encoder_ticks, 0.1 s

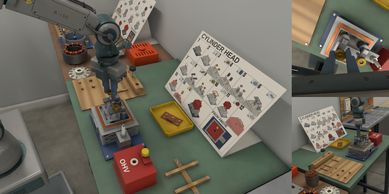R joints -4 6 -15 115 2 59 -33, 451 -70 959, 1 0 -100, 36 -93 1, 22. Torso joints 400. Base. Camera 188 -606 1454, 46 59 -66, 81 -58 5
2003,2112,1878,3352,2065,2725,1673,22,400,0,0,2048

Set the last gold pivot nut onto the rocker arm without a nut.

2003,2111,1878,3359,2066,2719,1673,9,400,0,0,2048
